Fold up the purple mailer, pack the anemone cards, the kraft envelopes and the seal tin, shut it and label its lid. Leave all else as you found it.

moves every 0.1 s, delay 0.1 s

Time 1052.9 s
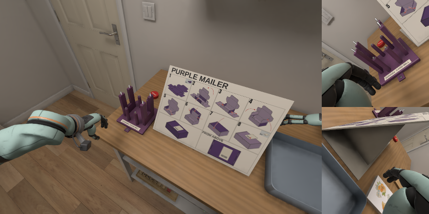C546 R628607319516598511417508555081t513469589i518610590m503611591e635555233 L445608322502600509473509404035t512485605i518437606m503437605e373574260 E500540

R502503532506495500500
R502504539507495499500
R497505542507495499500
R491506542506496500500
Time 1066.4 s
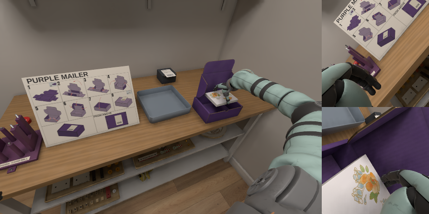C540 R593613409524597510465499594081t514479598i519597600m504596603e604560312 L402611274497600508532509406035t512485605i518437606m503437605e377576182 E466535

hold
hold
R498506500500501500500
R497516501
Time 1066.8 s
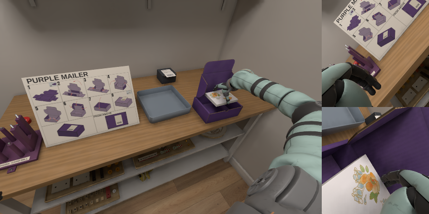C540 R593614409524597510466499594081t514479598i519597600m504596603e605559312 L402611274497600508532509406035t512485605i518437606m503437605e377576182 E466535

R497522501
R498524501
R499526500
R499526498501501500500
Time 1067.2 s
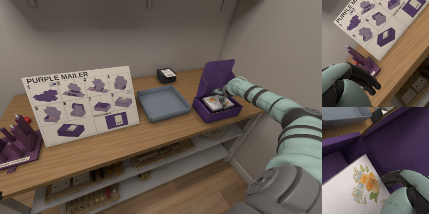C540 R592625410524597509466499594081t514479598i519597600m504596603e602566313 L402611274497600508532509406035t512485605i518437606m503437605e378576181 E466535

R499523498
R500520498
R500516498
R499511499
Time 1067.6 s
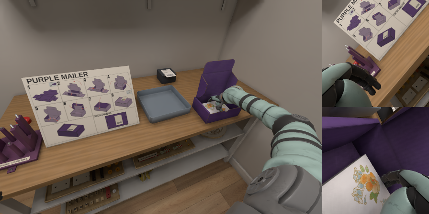C540 R592636409524597510467499594081t514479598i519597600m504596603e600573314 L402611274497600508532509406035t512485605i518437606m503437605e377576181 E466535

R500504499
hold
hold
hold
Re498506500
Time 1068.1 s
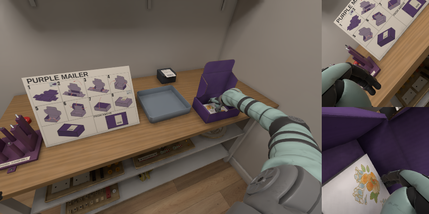C540 R592638410524597510467499594081t514479598i519597600m504596603e599576314 L402611274497600508532509406035t512485605i518437606m503437605e378576182 E466535

R499498499e497514497
Re495520496
Re493522496
Rt498504501i498479506e491522497
